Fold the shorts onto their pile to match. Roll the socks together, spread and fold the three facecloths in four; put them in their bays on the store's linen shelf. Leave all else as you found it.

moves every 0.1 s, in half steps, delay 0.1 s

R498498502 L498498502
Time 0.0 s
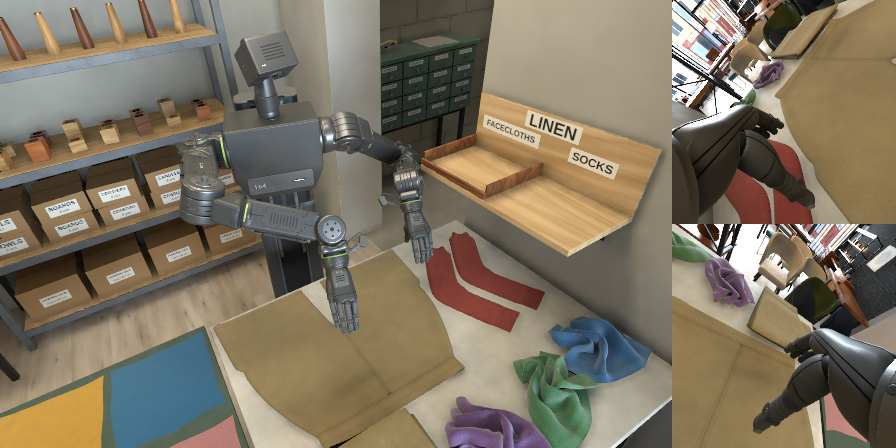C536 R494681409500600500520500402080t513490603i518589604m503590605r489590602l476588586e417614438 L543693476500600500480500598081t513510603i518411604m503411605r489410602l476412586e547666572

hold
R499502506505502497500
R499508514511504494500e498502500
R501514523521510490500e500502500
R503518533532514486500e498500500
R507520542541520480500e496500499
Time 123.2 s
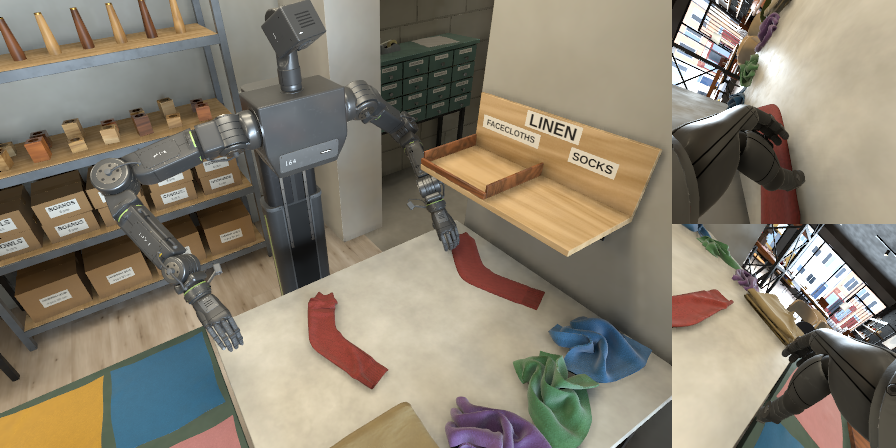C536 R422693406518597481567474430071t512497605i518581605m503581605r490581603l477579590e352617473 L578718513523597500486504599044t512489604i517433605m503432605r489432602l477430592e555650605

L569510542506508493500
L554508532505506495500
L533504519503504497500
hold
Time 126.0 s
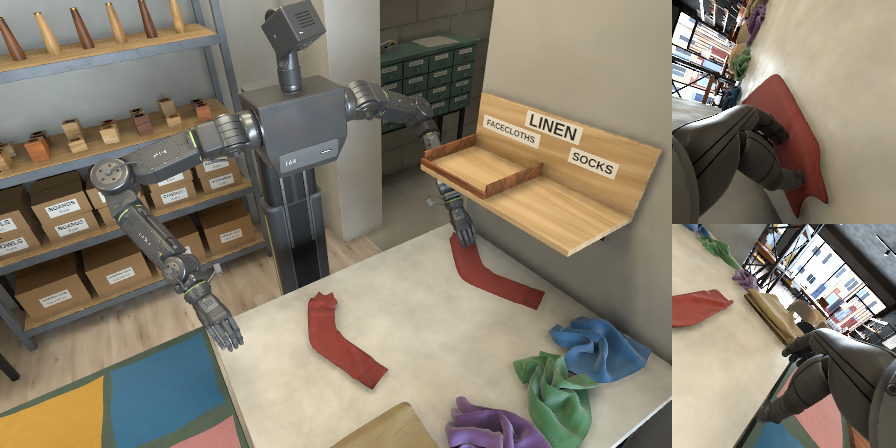C536 R422693406518597481567474430071t512497605i518581605m503581605r490581603l477579590e352617473 L594723521530596500498501600044t512489604i517433605m503432605r489432602l477430592e566638603

Li501499501
L502504502502500500500
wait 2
Lt500497500i500501500m500503500r500503500l500502500
Lt500495500i500502500m500501500r500506500l500507500
L500504500t501491499i500505499m500502499r500506500
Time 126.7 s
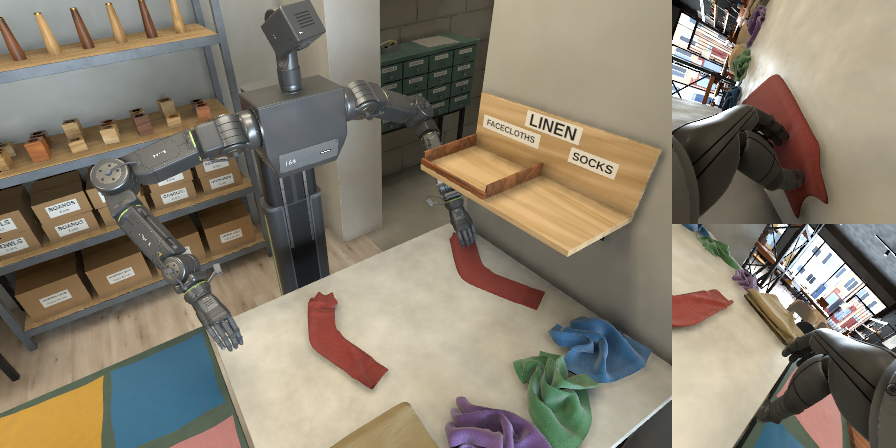C536 R422693406518597481567474430071t512497605i518581605m503581605r490581603l477579590e352617473 L594723521529596500498501600041t512487604i517434605m503434605r489435602l477433592e566638603

L500504498t501487498i500508499m500503499r500505500l500505500
L500504498m500504499r500503500l500503500
L500504498t500492499i500507500m500504500r500503500l500503500
L500504498t500495499i500506499m500504500r500504500l500504500
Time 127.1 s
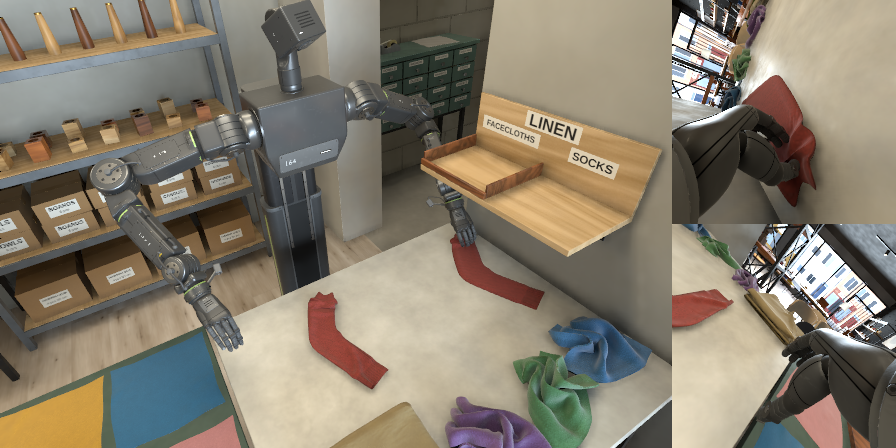C536 R422693406518597481567474430071t512497605i518581605m503581605r490581603l477579590e352617473 L594723520529596500498501600024t513475603i517440605m503437604r489440602l477438592e566639602

L500504498t500496499i500506499m500504500r500504500l500504500
L500504498t500496500r500504500l500504500
L500504498t500497500i500504500m500503500
L500504498t500497500m500503500r500503500l500503500
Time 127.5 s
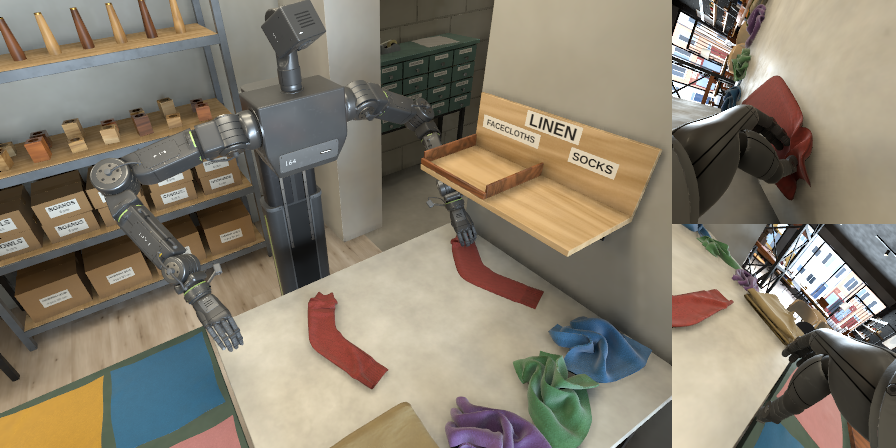C536 R422693406518597481567474430071t512497605i518581605m503581605r490581603l477579590e352617473 L594724520529596500498500600014t513470602i517445604m503442604r489445602l477443592e566639602

L501504496t500497499i500503500m500503500r500503500
Lt500497499i500503500m500503500r500503500l500503500
L501504496i500503500r500503500
Lt500498500m500502500l500502500
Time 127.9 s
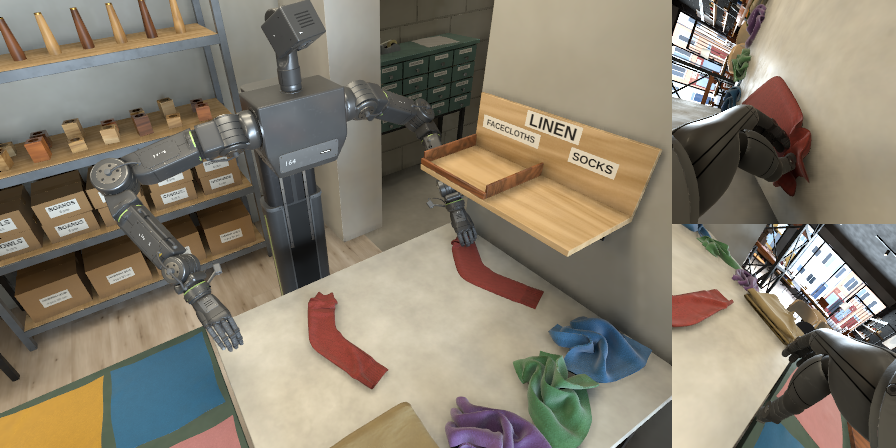C536 R422693406518597481567474430071t512497605i518581605m503581605r490581603l477579590e352617473 L594724519529596500498500600008t513468601i517449603m503445604r489448602l477446592e566640601

L500504498t500498500i500502500l500502500
L500504498t500498500m500502500r500501500
L501504496t500497500i501502501r500502500l500502500
Lm500502500
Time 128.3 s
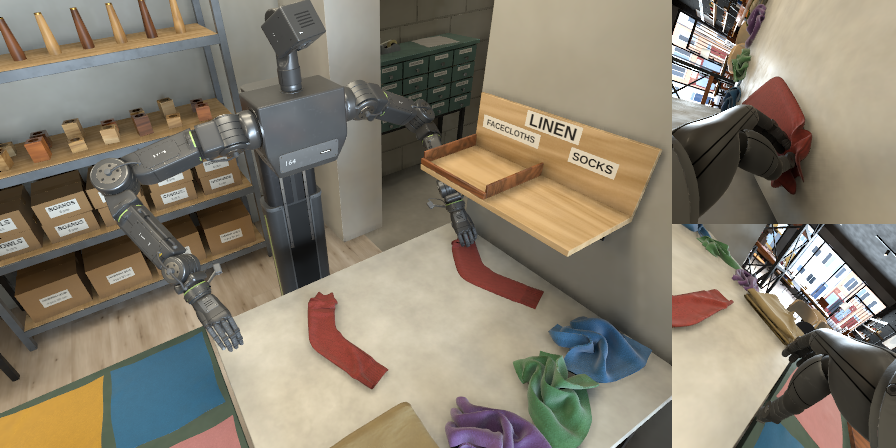C536 R422693406518597481567474430071t512497605i518581605m503581605r490581603l477579590e352617473 L594724518529596500498500600005t513467602i517451603m503447604r489449602l476448592e566640601

Lt501496499i500501500m500502500r500502500l500502500
Lt501495499i500501500m500503500r500503500l500503500
Li500502500
hold
Lt501494498m500502500r500501500l501501500
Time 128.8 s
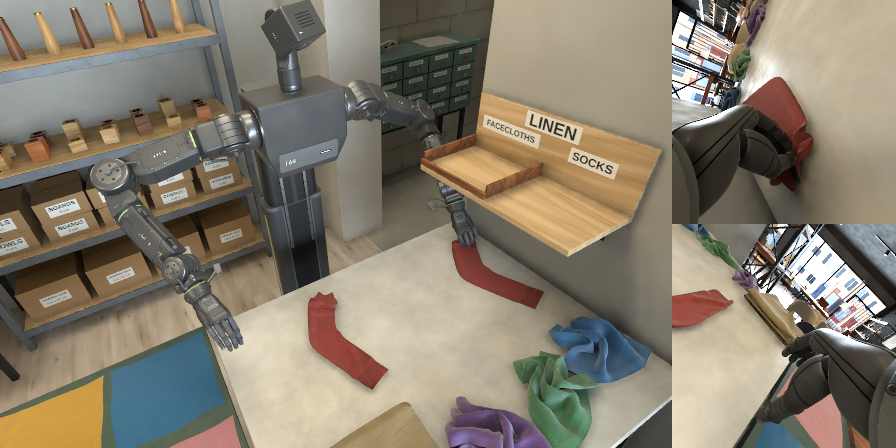C536 R422693406518597481567474430071t512497605i518581605m503581605r490581603l477579590e352617473 L595724518529596500498500600002t513466603i517453604m503451604r489454602l477452592e567640600

Li500503500r500502500l500502500
hold
Lt501493498m500501500
L500506502i500503499r500501500
Lt501492498i500504499m500501500r500501500l501501500
hold
Lt501492497m500501500r500501500
Lt501491497m500502500r500501500l500501500
L491502496i500505499
L474496486498498502500r500501500l500501500
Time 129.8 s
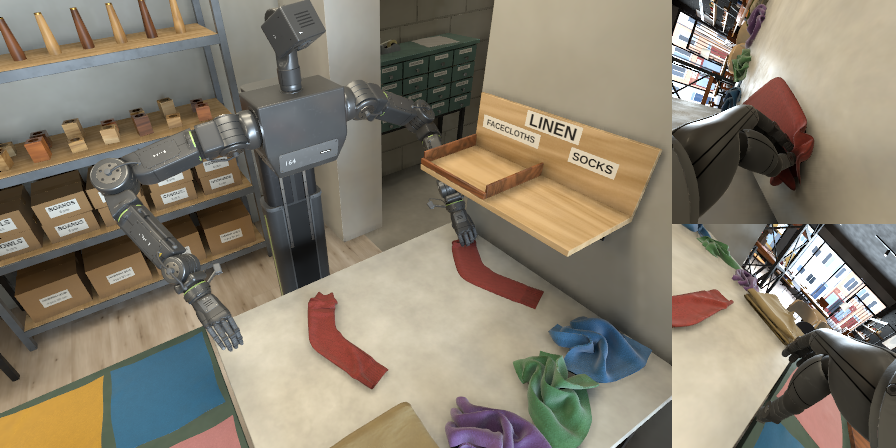C536 R422693406518597481567474430071t512497605i518581605m503581605r490581603l477579590e352617473 L594723517530596500498500600000t513467604i517454605m503454605r489457602l477455592e567641600

L451486471496496501500r500501500l500501500
L431478458493494503500t501490497i500506498m500501499l500502500
L417474447491494502500r500501500
L408476441491494502500m500501499r500501500
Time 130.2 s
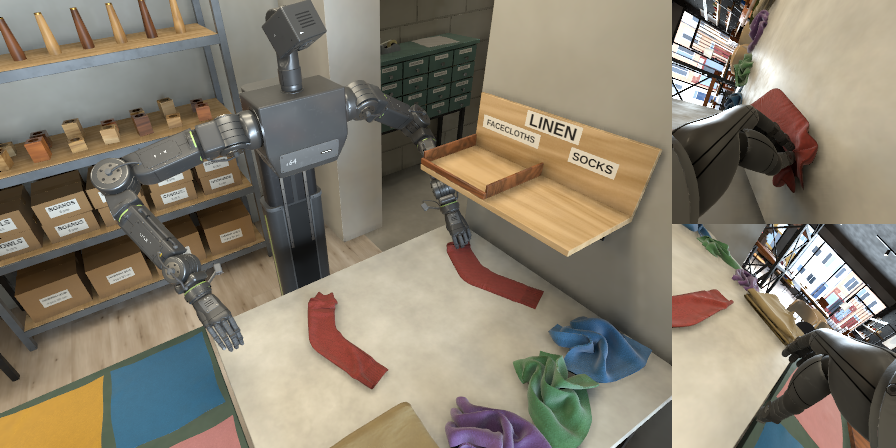C536 R422693406518597481567474430071t512497605i518581605m503581605r490581603l477579590e352617473 L585721511528596499495503600000t513464603i518453606m503455604r489458602l477457592e561648602

L407480439492496500500m500501500
L405484436492498500500r500501500
L405488436492498500500
L406488432490498500500t501491497m500502500
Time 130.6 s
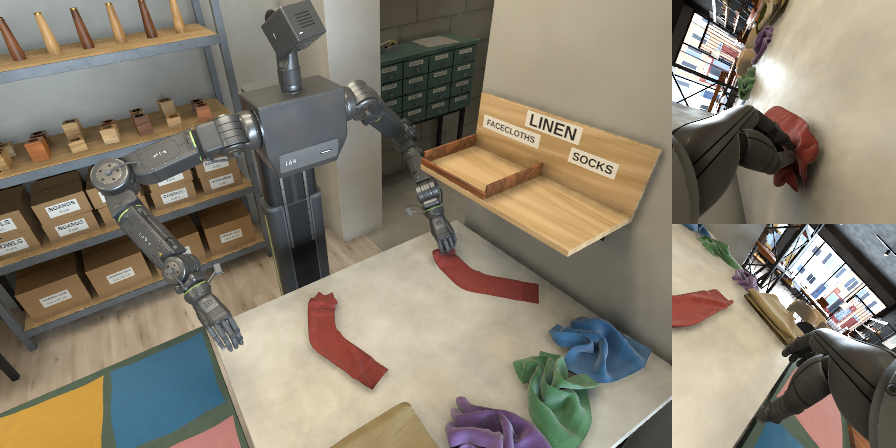C536 R422693406518597481567474430071t512497605i518581605m503581605r490581603l477579590e352617473 L570718501528596495493507600000t513464603i518453606m503455604r489459602l477457592e551660599

L408486433489496502500
L411482431489496506500i499508497l500501500
L413478432488494510500r500501500
L415476430485494511500
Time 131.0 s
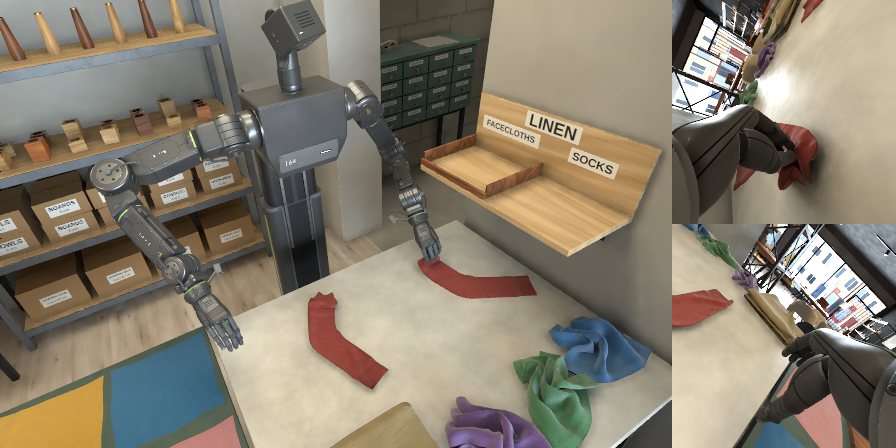C536 R422693406518597481567474430071t512497605i518581605m503581605r490581603l477579590e352617473 L556716490527596490490513599000t513464604i518453606m503456605r489459602l477458592e540670591

L415474428485494511500
L420470427485494511500
L422468426486496509500
L425464424486496509500
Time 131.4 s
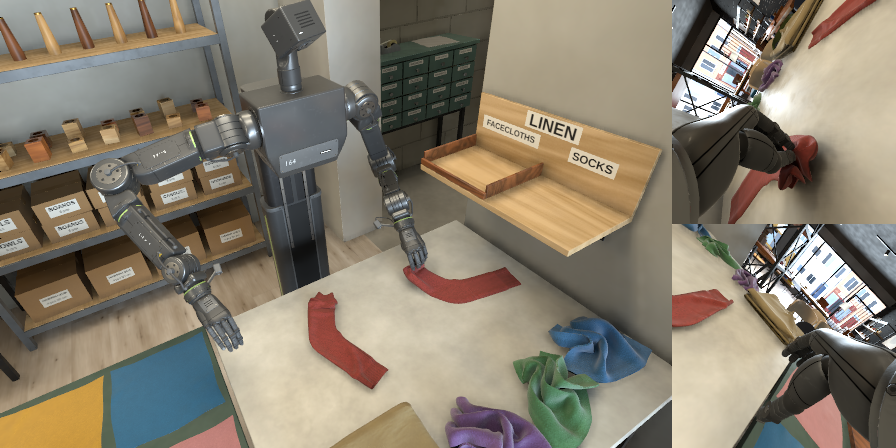C536 R422693406518597481567474430071t512497605i518581605m503581605r490581603l477579590e352617473 L543711478521596484486519597000t513464603i518453606m503456605r489460602l477458592e530678582

L425462422484498507500
L425458420485496505500e453524426
L428456419485496505500e484516423
L432452418485496503500e503510419
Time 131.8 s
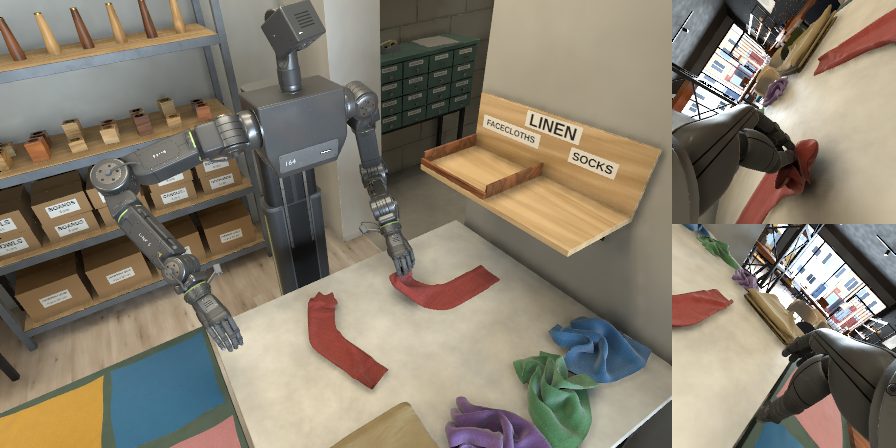C536 R422693406518597481567474430071t512497605i518581605m503581605r490581603l477579590e352617473 L530705464519595477483527595000t513464603i518453606m503456605r489460602l477458592e522682571

L436450416485498505500e519506414
L442446418485498505500e524500411
L452442420485498505500e531494406
L462440422487498503500e537488406
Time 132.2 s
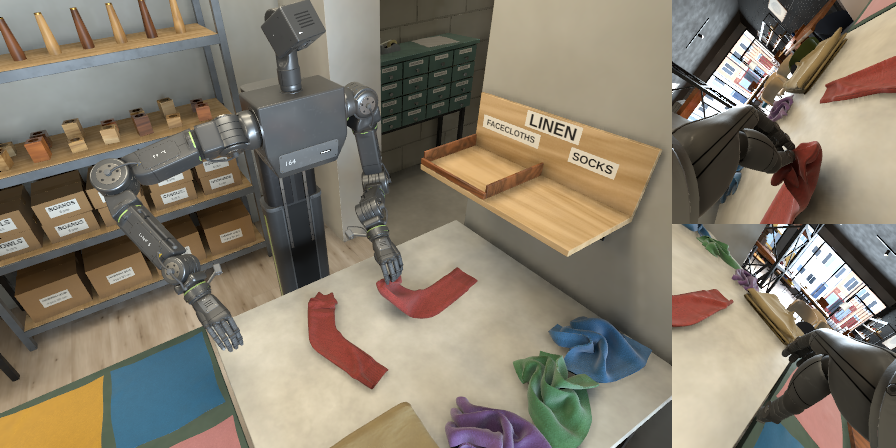C536 R422693406518597481567474430071t512497605i518581605m503581605r490581603l477579590e352617473 L521697450517594469481534592000t513464603i518453606m503456605r489460602l477458592e525683557

L470438424487498503500e542482403
L476432423489498502500e528480402
L480428424489498502500e509478404
L484420423
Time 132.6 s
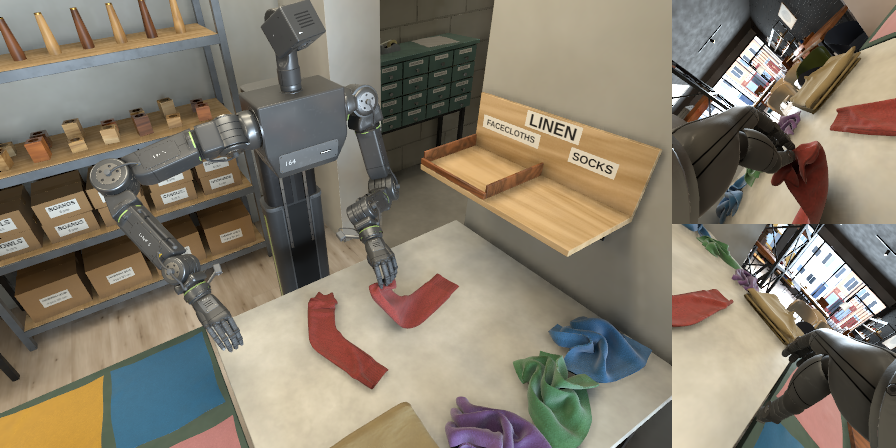C536 R422693406518597481567474430071t512497605i518581605m503581605r490581603l477579590e352617473 L516688439517592465480538590000t513463603i518453606m503455605r489460602l477458592e530681545

L486418423492500500500
L488412424492500500500
L492410425492500500500
L496408425492498500500
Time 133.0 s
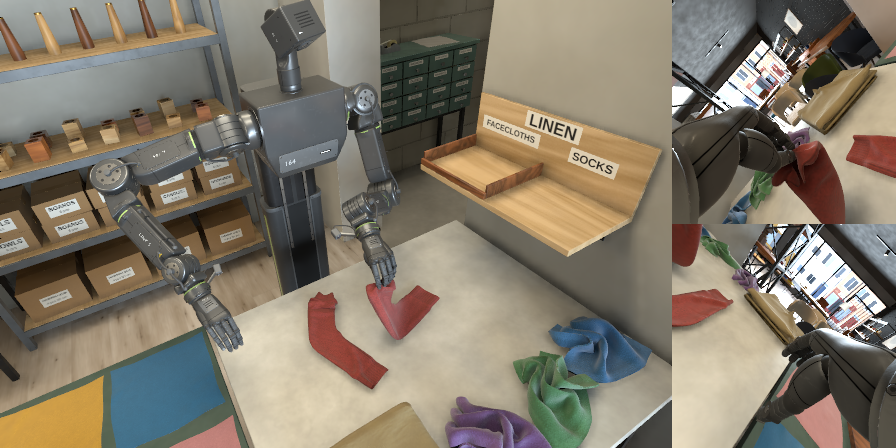C536 R422693406518597481567474430071t512497605i518581605m503581605r490581603l477579590e352617473 L514673424517590461479542588000t513463603i518453606m503455605r489460602l477458592e527675526

L500408426492498500500i499509497e501450410
L504408427491498502500e524436411
L508410428e542422411
L513410429498498502500t501491497m501502499l500501500e550408411
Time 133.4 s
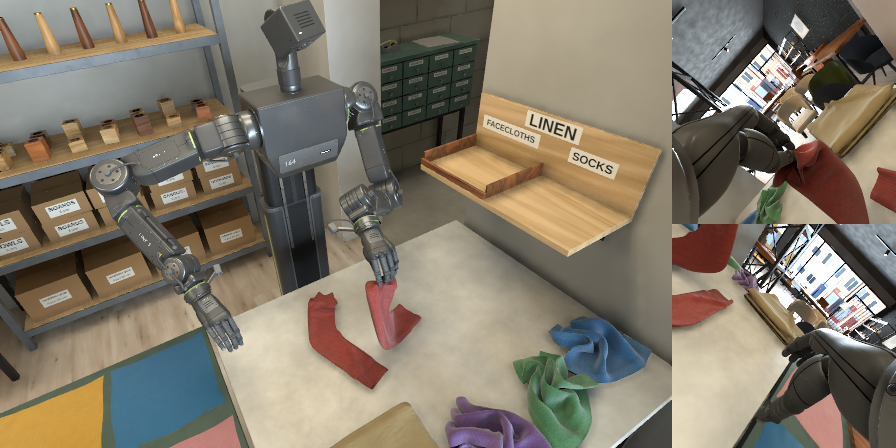C536 R422693406518597481567474430071t512497605i518581605m503581605r490581603l477579590e352617473 L514659412517589457478546586000t513464603i518453606m503455605r489460602l477458592e530666512

L517412430e539404414
L519410431502496500500e532396419
L519410431r500501500e527390424
L519408431502496502500e526380430
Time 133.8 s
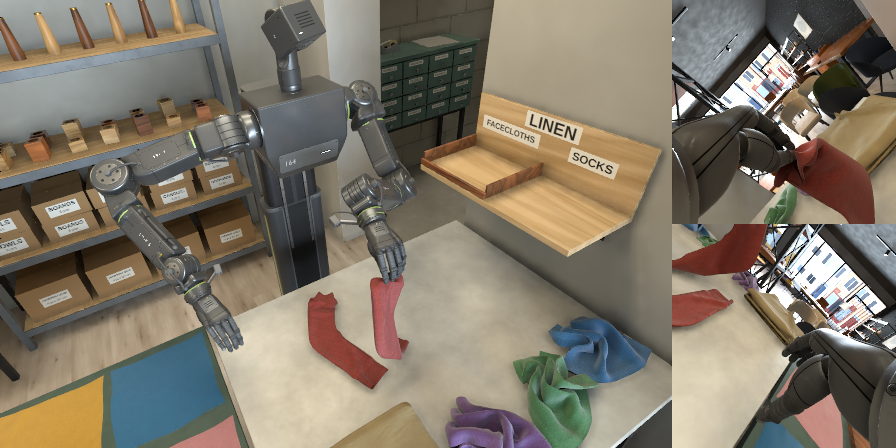C536 R422693406518597481567474430071t512497605i518581605m503581605r490581603l477579590e352617473 L516647401517589458477545586000t513463604i518453606m504455605r489460602l477459592e535655502

L520416437e523384442
L519430449502498502500e516398454
L516452467e510428472
L510472484e505458485
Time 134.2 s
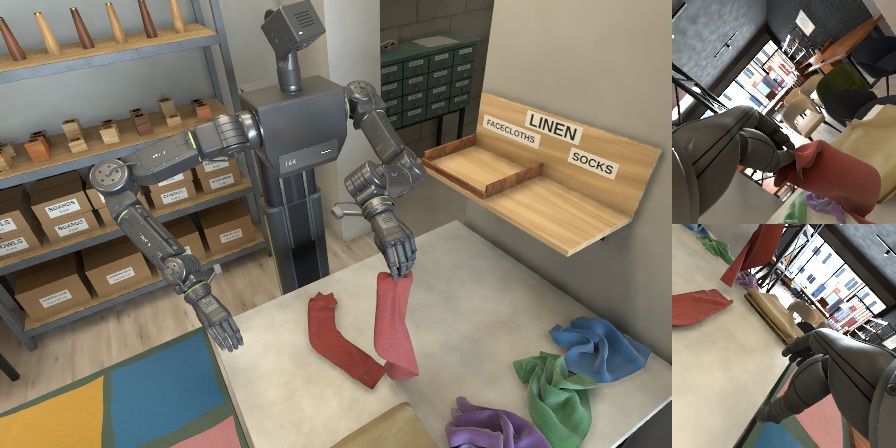C536 R422693406518597481567474430071t512497605i518581605m503581605r490581603l477579590e352617473 L519634390517590460475543587000t513463604i518453606m504455605r489461602l477459592e539634491

hold
hold
hold
hold
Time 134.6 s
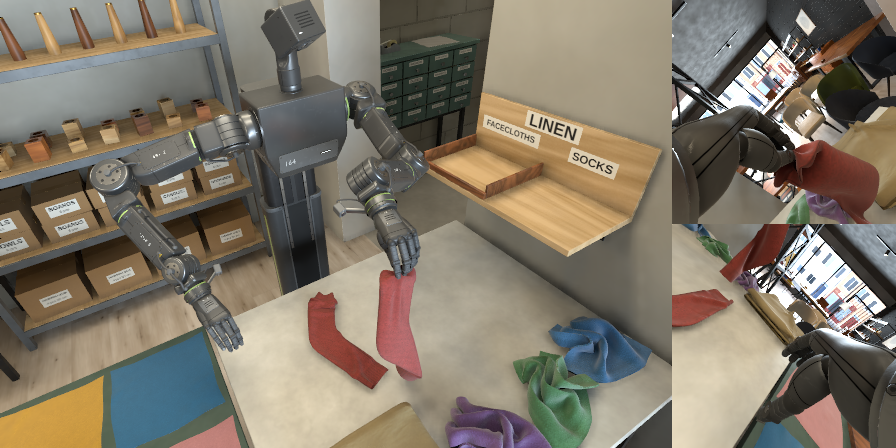C536 R422693406518597481567474430071t512497605i518581605m503581605r490581603l477579590e352617473 L520632389517590460475543587000t513463604i518453606m504455605r489461602l477459592e540631490

hold
hold
L501498504
L503498505
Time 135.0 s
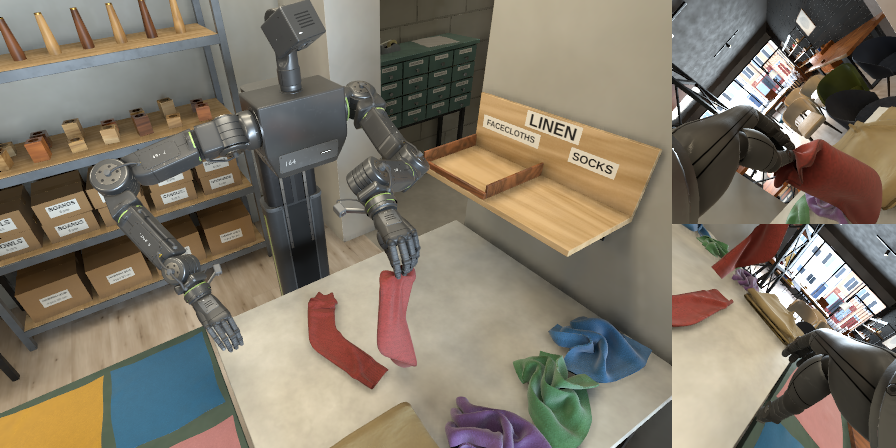C536 R422693406518597481567474430071t512497605i518581605m503581605r490581603l477579590e352617473 L520632389517590460475543587000t513463604i518453606m504455605r489461602l477459592e540631490

L503498505500498500500
hold
hold
hold
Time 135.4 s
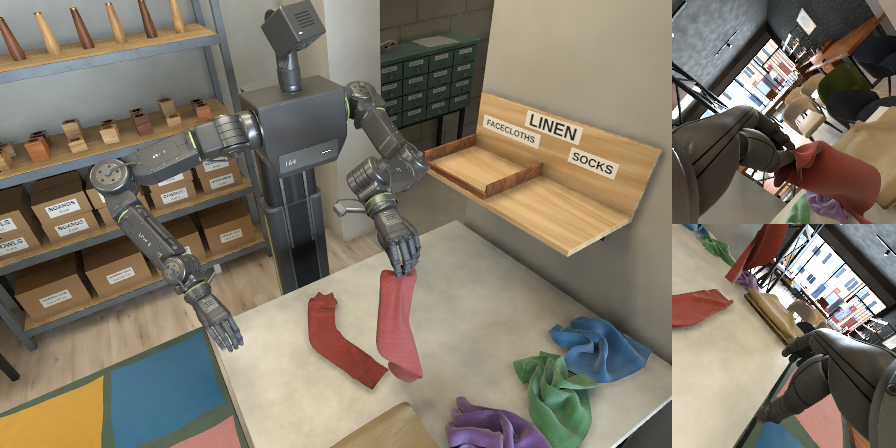C536 R422693406518597481567474430071t512497605i518581605m503581605r490581603l477579590e352617473 L520632390517590460474543586000t513463604i518453606m504455605r489461602l477459592e540631490

hold
hold
hold
hold
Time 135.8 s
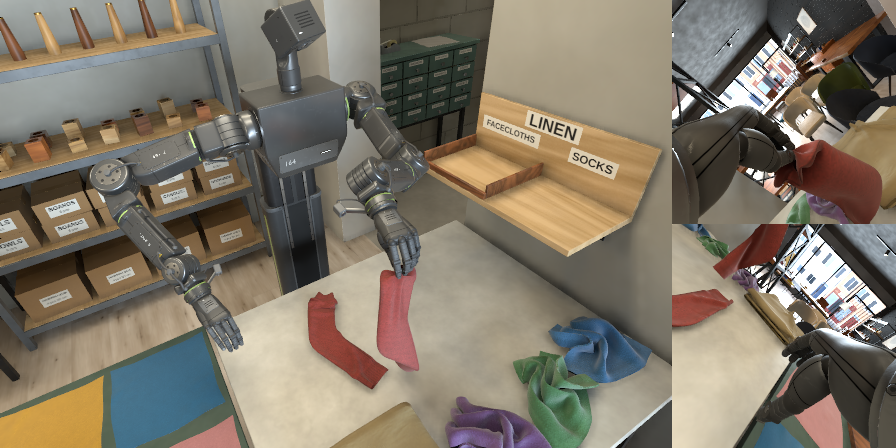C536 R422693406518597481567474430071t512497605i518581605m503581605r490581603l477579590e352617473 L520632390517590460474543586000t513463604i518453606m504455605r489461602l477459592e540631490

hold
hold
hold
hold
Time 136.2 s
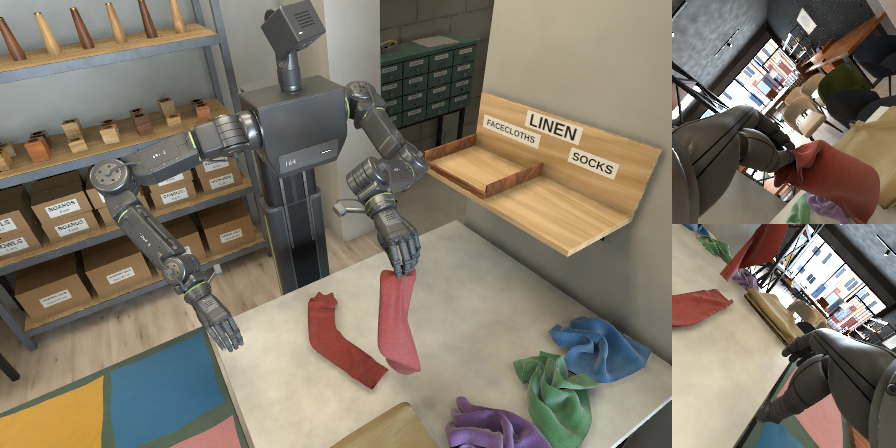C536 R422693406518597481567474430071t512497605i518581605m503581605r490581603l477579590e352617473 L520632390517590460474543586000t513463604i518453606m504455605r489461602l477459592e540631490

hold
hold
hold
hold
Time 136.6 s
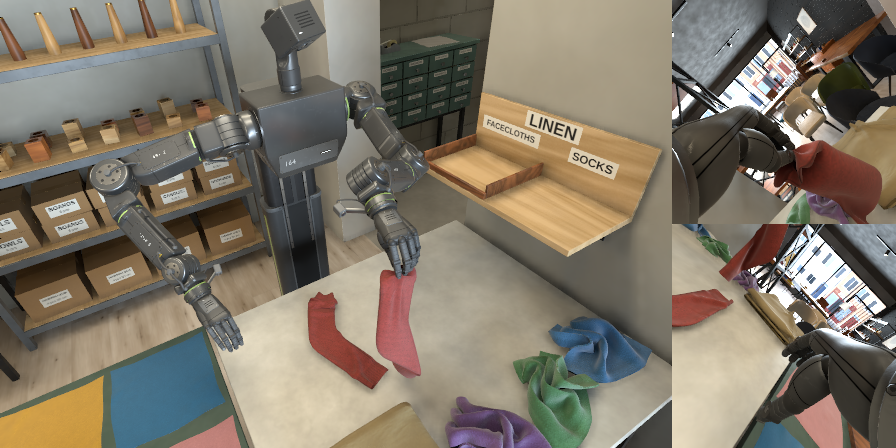C536 R422693406518597481567474430071t512497605i518581605m503581605r490581603l477579590e352617473 L520632390517590460474543586000t513463604i518453606m504455605r489461602l477459592e540631490

hold
hold
hold
hold
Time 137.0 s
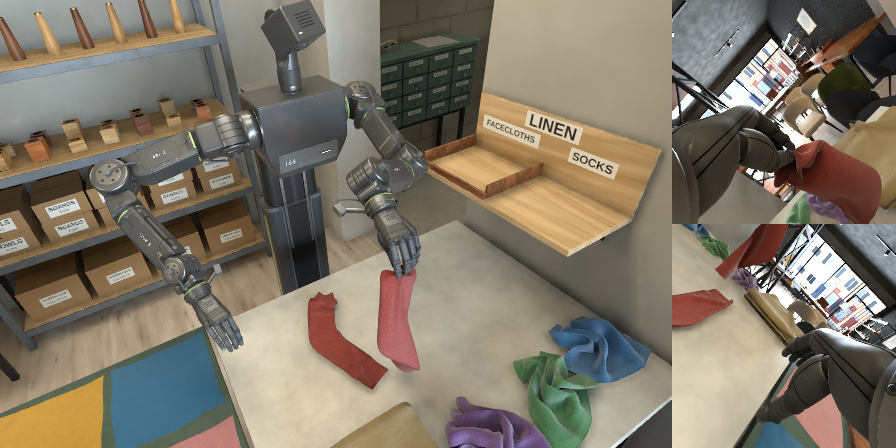C536 R422693406518597481567474430071t512497605i518581605m503581605r490581603l477579590e352617473 L520632390517590460474543586000t513463604i518453606m504455605r489461602l477459592e540631490

hold
hold
hold
hold
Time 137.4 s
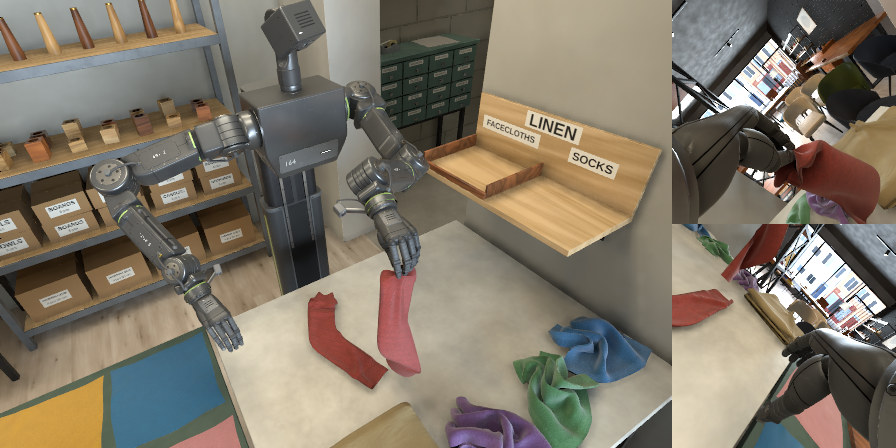C536 R422693406518597481567474430071t512497605i518581605m503581605r490581603l477579590e352617473 L520632390517590460474543586000t513463604i518453606m504455605r489461602l477459592e540631490

hold
hold
hold
hold
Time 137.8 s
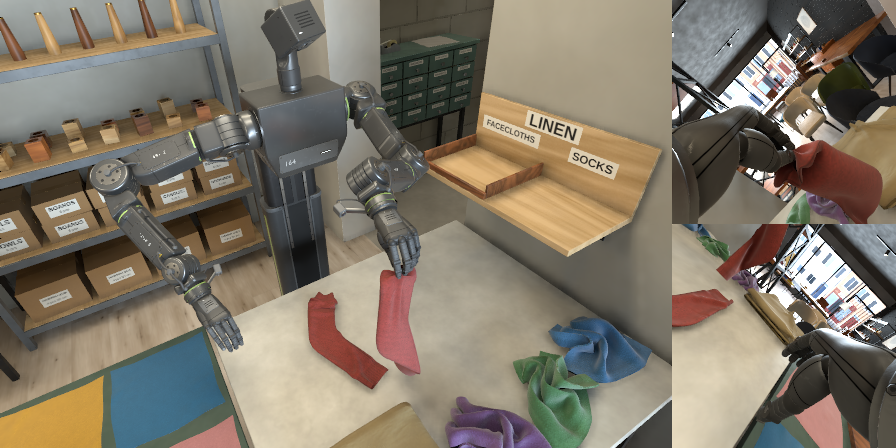C536 R422693406518597481567474430071t512497605i518581605m503581605r490581603l477579590e352617473 L520632390517590460474543586000t513463604i518453606m504455605r489461602l477459592e540631490

hold
hold
hold
hold
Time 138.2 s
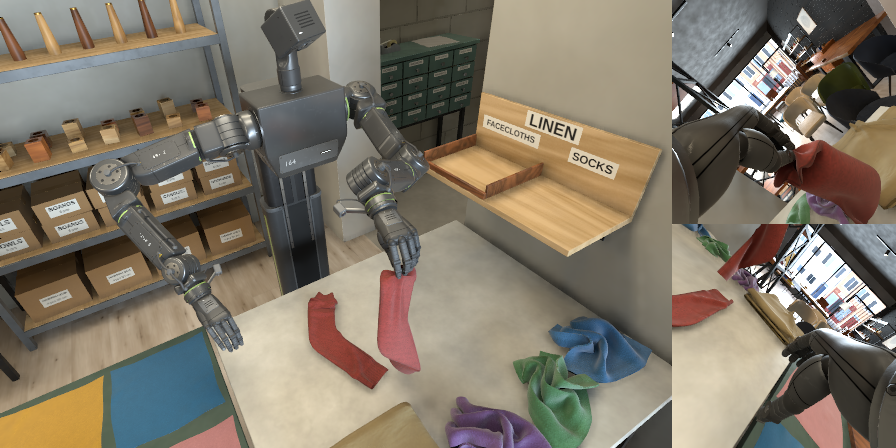C536 R422693406518597481567474430071t512497605i518581605m503581605r490581603l477579590e352617473 L520632390517590460474543586000t513463604i518453606m504455605r489461602l477459592e540631490

hold
hold
hold
hold
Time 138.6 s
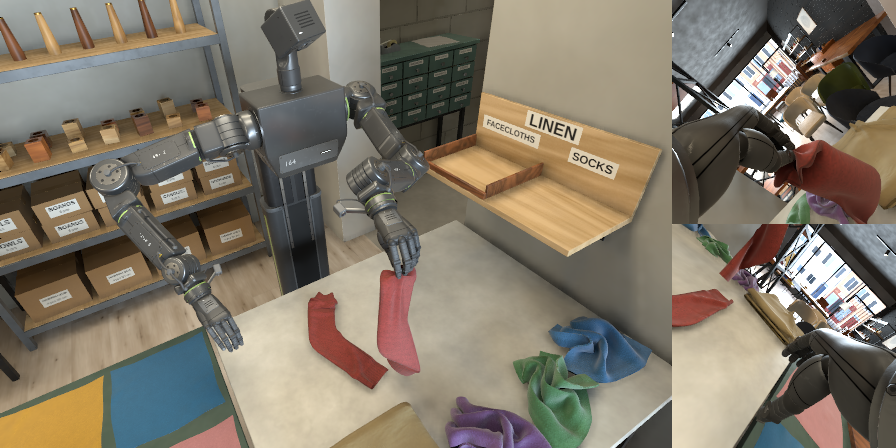C536 R422693406518597481567474430071t512497605i518581605m503581605r490581603l477579590e352617473 L520632390517590460474543586000t513463604i518453606m504455605r489461602l477459592e540631490

hold
hold
hold
hold
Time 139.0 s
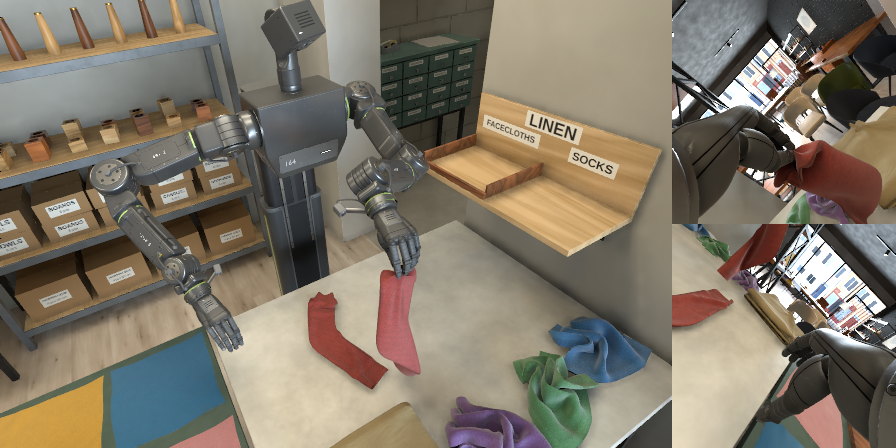C536 R422693406518597481567474430071t512497605i518581605m503581605r490581603l477579590e352617473 L520632390517590460474543586000t513463604i518453606m504455605r489461602l477459592e540631490

L493512505500506500500
L487528503502512500500
L474546505504520501500
L464556506506522501500
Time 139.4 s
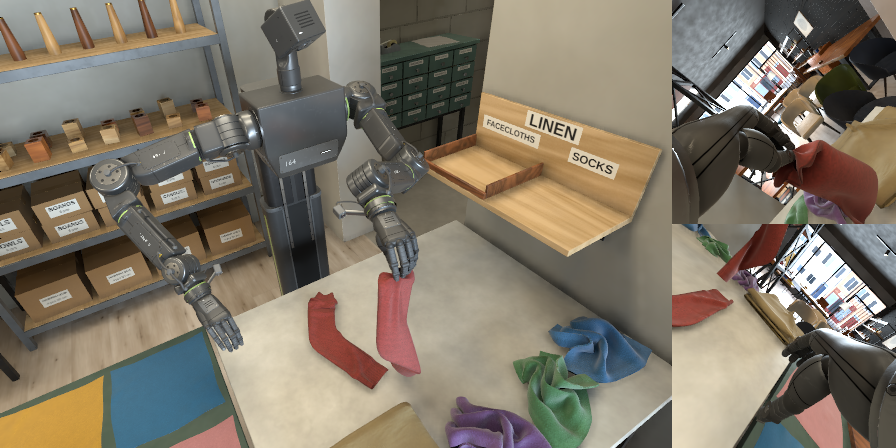C536 R422693406518597481567474430071t512497605i518581605m503581605r490581603l477579590e352617473 L518636390515590460479542588000t513463604i518453606m504455605r489461602l477459592e540633491

L451558510506520501500e499512504
L442558512506516501500t501491496e496508501
L437556515506512501500e494504499
L438556519506510501500e492504498
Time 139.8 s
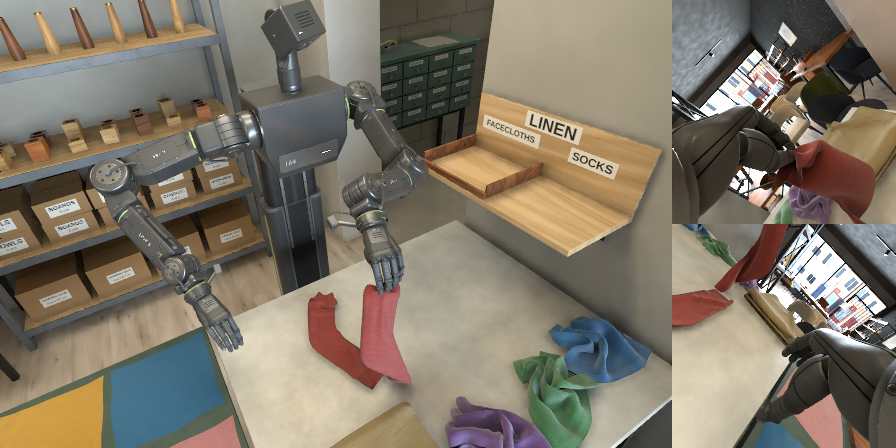C536 R422693406518597481567474430071t512497605i518581605m503581605r490581603l477579590e352617473 L509645391511592462487539591000t513463603i518453606m504455605r489461602l477459592e539636492

L441560524506506501500e490510500
L443564526506504501500e490510500
L446566531e491512502
L447560536506500501500e489512502
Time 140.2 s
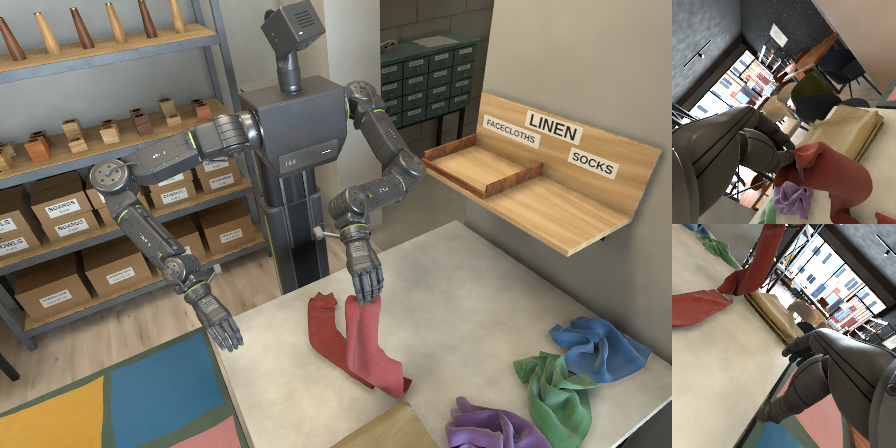C536 R422693406518597481567474430071t512497605i518581605m503581605r490581603l477579590e352617473 L500656394510593464490537593000t513463603i518453606m504455605r489461602l477459592e538637492

L448548542506502501500e494506501
L449532546510504502500e497498497
L447518556514506501500e500494498
L449508563516508501500e501494496
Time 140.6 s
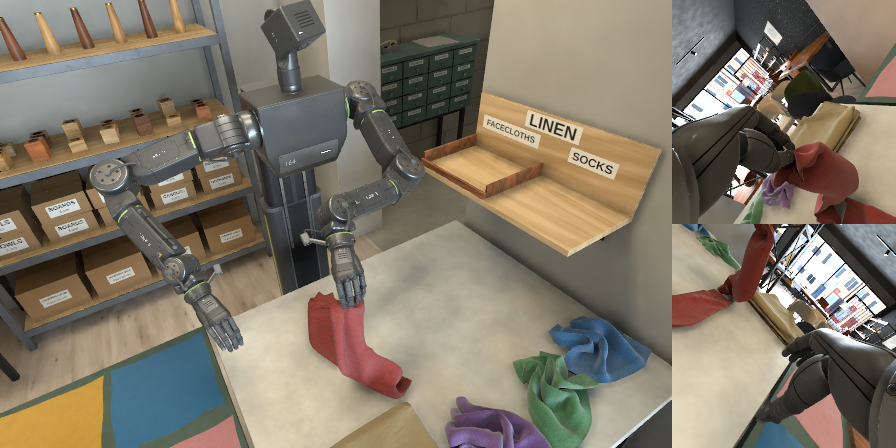C536 R422693406518597481567474430071t512497605i518581605m503581605r490581603l477579590e352617473 L491662401509594468491532594000t513463603i518453606m504455605r489461602l477459592e538638492

L452504571518508502500e507484495
L455504574520510500500e516470493
L461510575520508500500e519456490
L465516574521508498500e519448488
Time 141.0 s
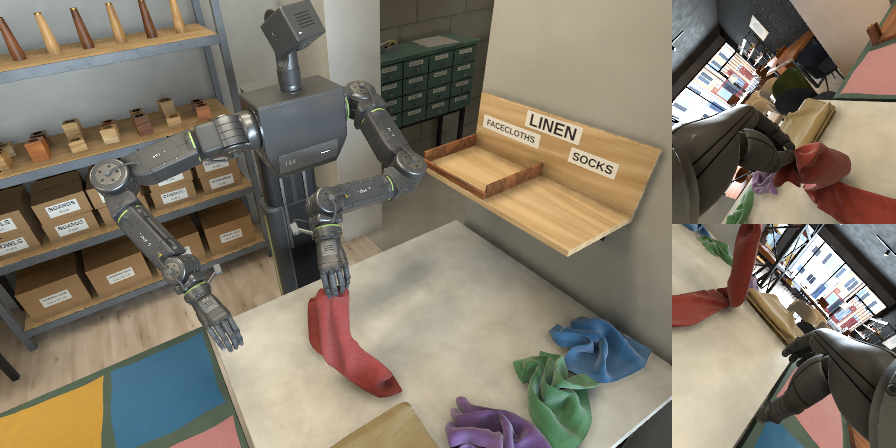C536 R422693406518597481567474430071t512497605i518581605m503581605r490581603l477579590e352617473 L484664412507597477495523597000t513463603i518453606m504455605r489461602l477459592e540634492

L469528575521506496500e513448487
L474538574521504496500e511450488
L478546571521504496500e505452487
L483550568519502496500e501454488
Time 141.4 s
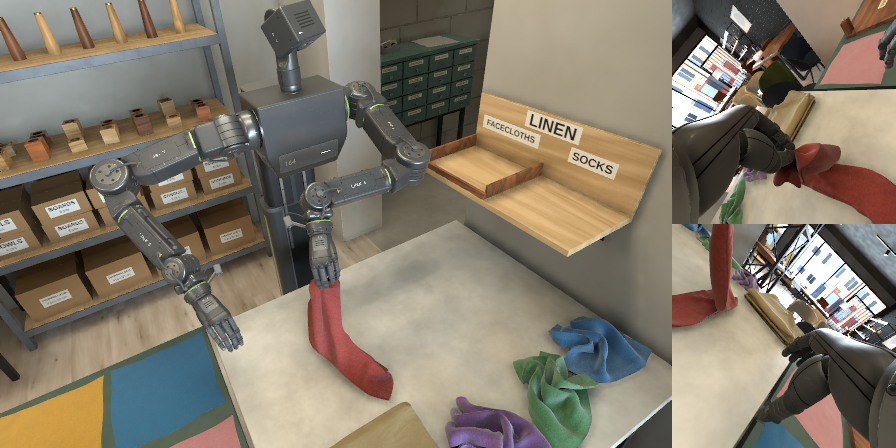C536 R422693406518597481567474430071t512497605i518581605m503581605r490581603l477579590e352617473 L479668423508599486498514599000t513463603i518453606m504455605r489461602l477459592e542629490

L488552563515502495500e495456487
L489556561511500494500e492460488
L490560557509500496500e488472489
L492564556507500495500e485494493
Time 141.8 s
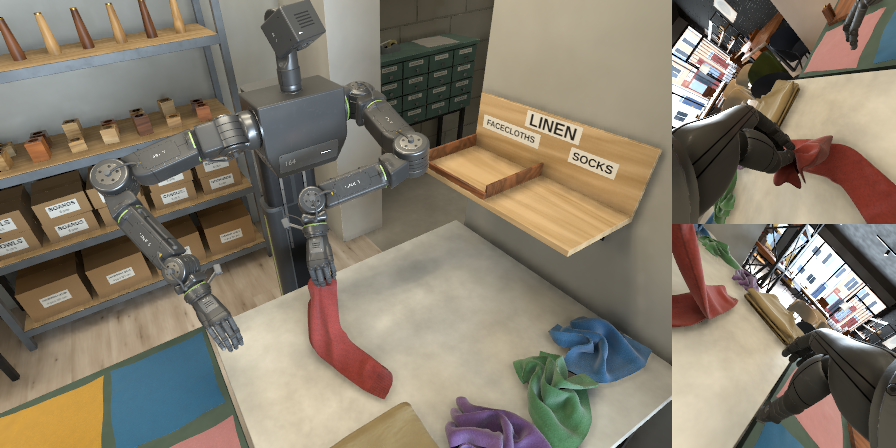C536 R422693406518597481567474430071t512497605i518581605m503581605r490581603l477579590e352617473 L477677433511599494499506600000t513463603i518453606m504455605r489461602l477459592e542622488

L493568552507500495500e486522499
L493570550507500495500e489544506
L495562540507500495500e490548508
L495550532e492548510
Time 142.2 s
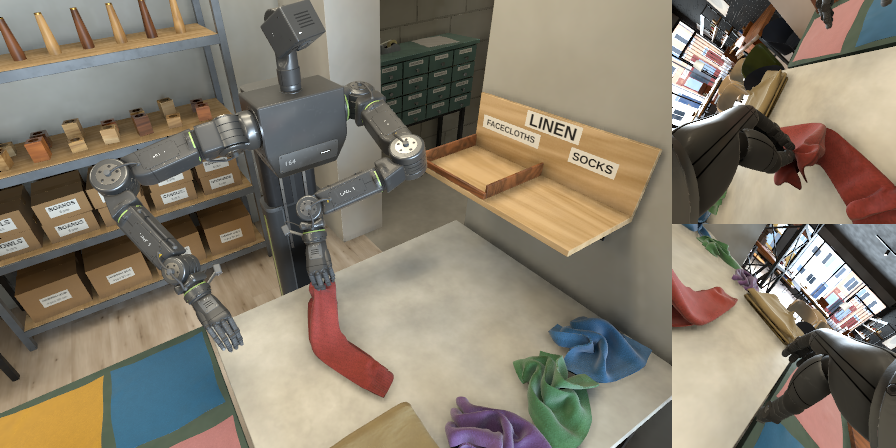C536 R422693406518597481567474430071t512497605i518581605m503581605r490581603l477579590e352617473 L476690441514599499499502600000t513463603i518453606m504455605r489461602l477459592e540625488

L498530520e498536510
Le497522505
L501504504
hold
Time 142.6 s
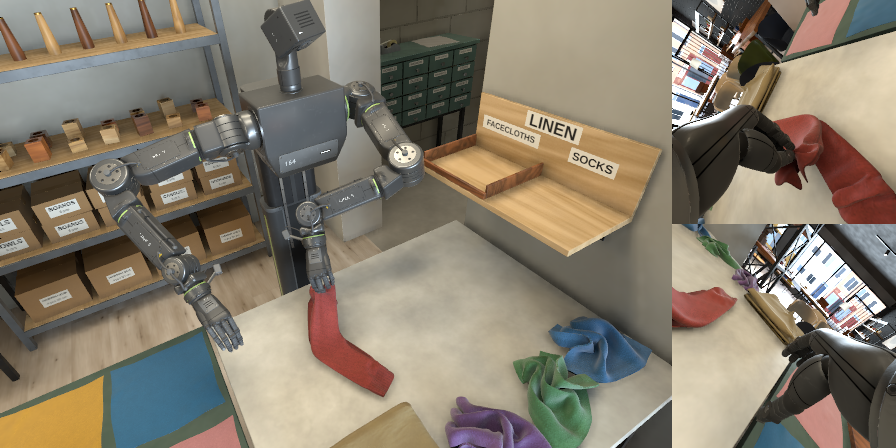C536 R422693406518597481567474430071t512497605i518581605m503581605r490581603l477579590e352617473 L475694444514599500499500600000t513463603i518453606m504455605r489461602l477459592e539629490

hold
hold
L501510506
L499522512502500498500
L498538520504500499500e492532508
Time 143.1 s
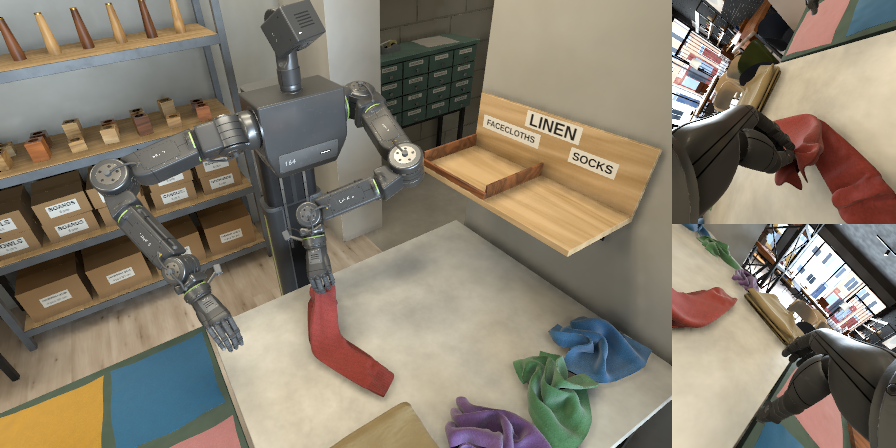C536 R422693406518597481567474430071t512497605i518581605m503581605r490581603l477579590e352617473 L475695444514599500499500600000t513463603i518453606m504455605r489461602l477459592e539630490

L496546526507500497500
L497550534507500497500
L496550536507500497500e492544517
L497548540505500497500
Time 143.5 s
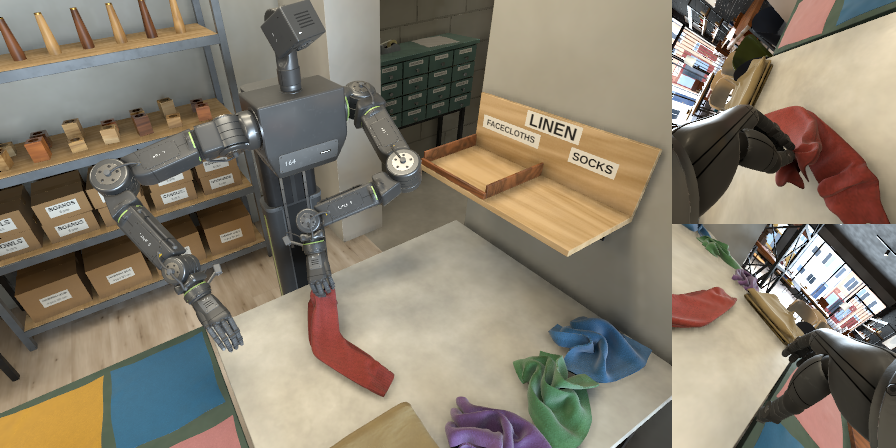C536 R422693406518597481567474430071t512497605i518581605m503581605r490581603l477579590e352617473 L474703448516599504499496600000t513463603i518453606m504455605r489461602l477459592e538636492

L497544542505500497500
L496538546505500497500
L495534550e494518507
L496534544e494516507
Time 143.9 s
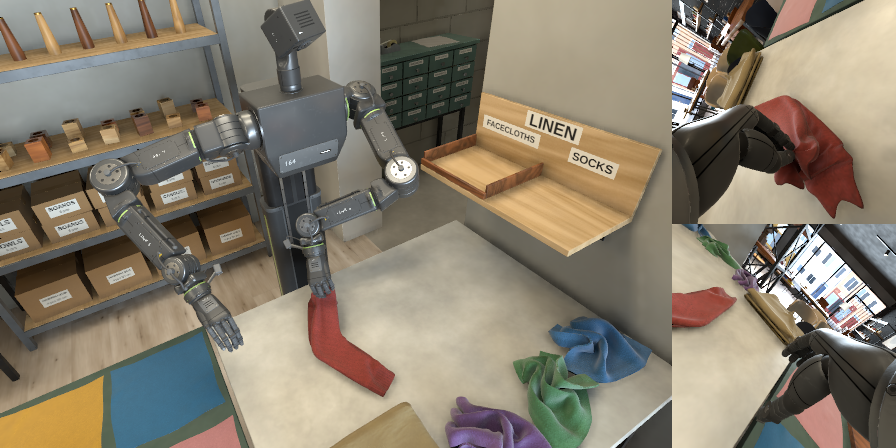C536 R422693406518597481567474430071t512497605i518581605m503581605r490581603l477579590e352617473 L474710455517598506499494600000t513463603i518453606m504455605r489461602l477459592e537642494

L496536536498500500500
L497544516496500501500e492534517
L498548500492500500500e489546524
L500546492490500500500
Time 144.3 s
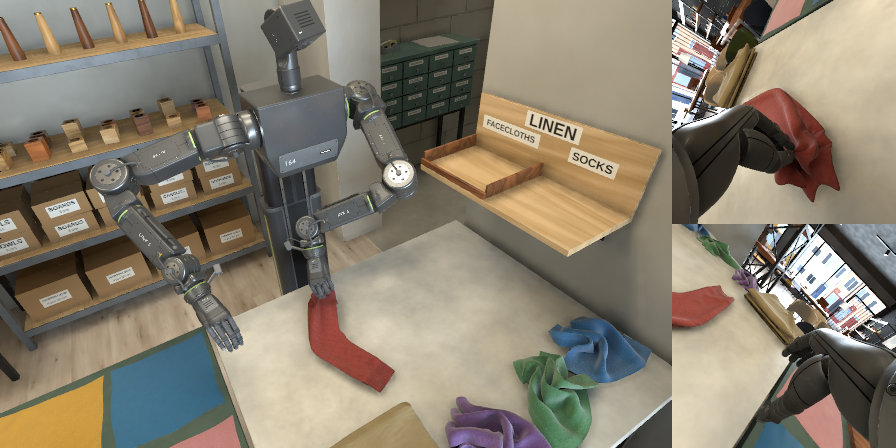C536 R422693406518597481567474430071t512497605i518581605m503581605r490581603l477579590e352617473 L473715459517598505499495600000t513463603i518453606m504455605r489461602l477459592e536644495

L500536490490500500500
hold
hold
hold
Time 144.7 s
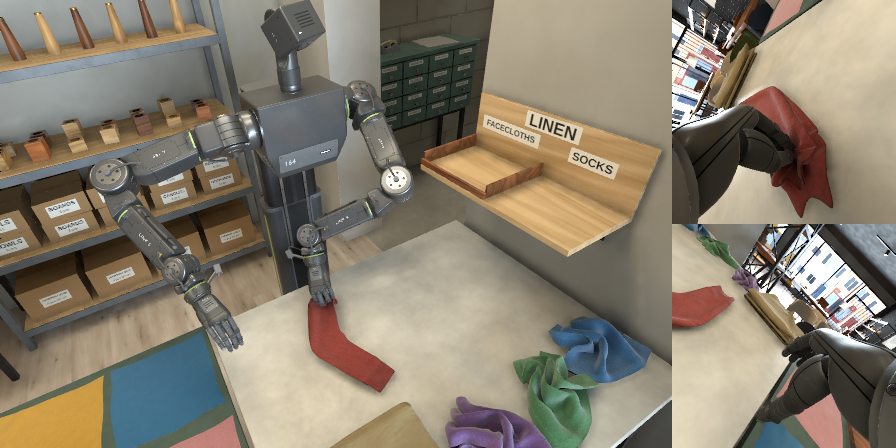C536 R422693406518597481567474430071t512497605i518581605m503581605r490581603l477579590e352617473 L473721457517598501499499600000t513463603i518453606m504455605r489461602l477459592e535650498

hold
hold
hold
L500500500
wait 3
L501500504
L501500506t501494498i500506498m500501500r500498500l500498500
L500500508t500503500i500500499m500496500r500493500l499492500
L500500508t500506501i500499499m500497500r500493500l500493500
